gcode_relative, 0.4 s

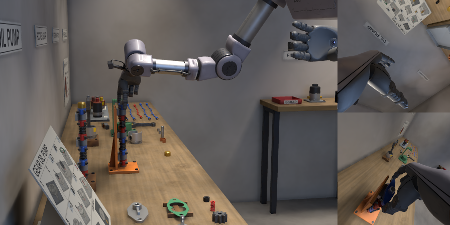R 508 -522 245, 8 -1 -100, -11 -99 0, 51, tips 15 1 125, 24 90 126, 5 45 63, -12 43 56, -28 40 51. L 294 366 472, 49 86 12, -87 49 6, 96, tips 15 12 123, 26 -105 124, 5 -106 125, -16 -106 122, -40 -102 103. Base. Camera 912 1210 504, -31 -94 -16, -95 32 0

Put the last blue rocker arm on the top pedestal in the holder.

T1 G91 G1 X0.0 Y-0.1 Z-0.7 A0.0 B0.0 C0.0 S58.5
T1 M100 (thumb) -1.1 -11.3 -0.2
T1 M100 (index) 0.7 12.1 -0.1
T1 M100 (middle) 0.0 -0.5 1.5
T1 M100 (ring) -0.1 -0.1 1.6
T1 M100 (little) -0.1 -0.5 1.0
